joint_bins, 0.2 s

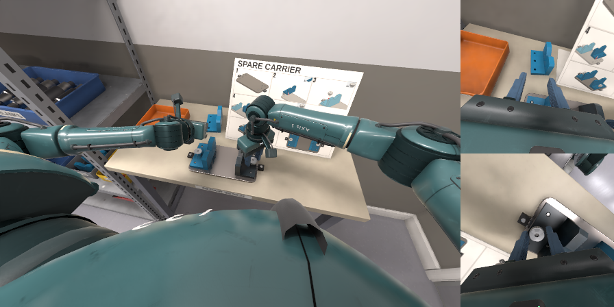R joints 78 2 -95 73 -100 82 -159, 462 54 44, 0 -1 -100, -77 63 0, 36. L joints 49 64 -74 126 9 -68 -98, 500 267 116, 82 9 -56, 10 -99 -1, 43. Torso joints 445. Base. Head 18 51. Camera 102 23 517, 60 19 -78, 30 -95 0

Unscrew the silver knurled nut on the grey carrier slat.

125 128 131 127 125 130 204 83 128 128 128 128 128 128 128 101 128 128 128 128 128 128
